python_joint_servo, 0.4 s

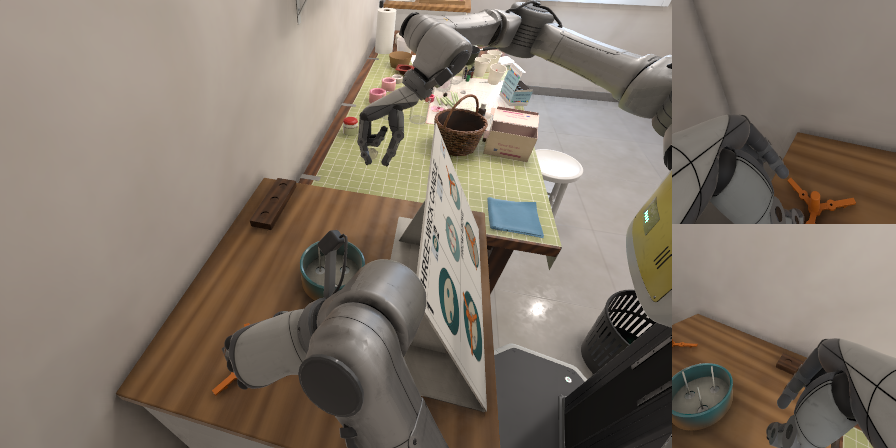R joints 85 54 -66 98 -99 57 -121, 628 -9 192, -11 37 -92, 97 26 -1, 8, tips 16 33 134, 17 68 136, 7 47 80, -11 43 71. L joints 27 55 10 109 -141 95 -109, 640 421 143, 36 -30 -88, -64 -77 0, 22, tips 14 -23 134, 17 -77 136, 6 -46 80, -11 -43 72. Torso joints 699. Base. Camera 446 586 599, 30 -65 -70, -91 -42 -1
right.servo_j([1.485, 0.938, -1.151, 1.702, -1.720, 0.994, -2.116])
right.gripper.move(0.008)
right.move_thumb(0.016, 0.033, 0.134)
right.move_index(0.017, 0.068, 0.136)
right.move_middle(0.007, 0.047, 0.080)
right.move_ring(-0.011, 0.043, 0.071)
left.servo_j([0.476, 0.964, 0.168, 1.906, -2.464, 1.665, -1.905])
left.gripper.move(0.022)
left.move_thumb(0.014, -0.023, 0.134)
left.move_index(0.017, -0.077, 0.136)
left.move_middle(0.006, -0.046, 0.080)
left.move_ring(-0.011, -0.043, 0.072)
torso.move(0.699)
base.move(0.000, 0.000, 0.000)

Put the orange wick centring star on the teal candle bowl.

right.servo_j([1.466, 1.121, -1.113, 1.812, -1.622, 1.039, -2.219])
right.gripper.move(0.009)
right.move_thumb(0.016, 0.032, 0.134)
right.move_index(0.016, 0.068, 0.136)
right.move_middle(0.007, 0.047, 0.079)
left.servo_j([0.553, 0.922, -0.045, 1.757, -2.602, 1.584, -1.815])
left.gripper.move(0.014)
left.move_thumb(0.015, -0.030, 0.133)
left.move_index(0.017, -0.068, 0.134)
left.move_middle(0.006, -0.047, 0.080)
left.move_ring(-0.011, -0.044, 0.072)
